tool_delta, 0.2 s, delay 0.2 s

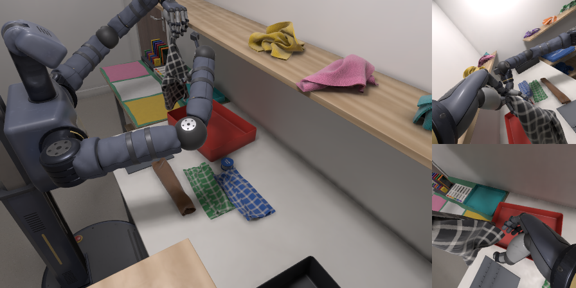R -101 518 1048, -68 68 28, 66 40 64, 58, tips 15 10 124, 21 83 125, 4 83 125, -12 84 122, -28 86 109. L -152 340 1110, 16 90 -41, -47 43 77, 0, tips 14 -38 125, 22 -49 125, 8 -50 126, -12 -47 121, -27 -49 109. Base. Camera 1588, 1 62 78, 100 -1 0

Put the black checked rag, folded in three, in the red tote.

R514505510500500500501t500500500i500500500m500501500r500500500l500500500 L500500500500500500501t506462480i497521490m497513493r500500500l500500500
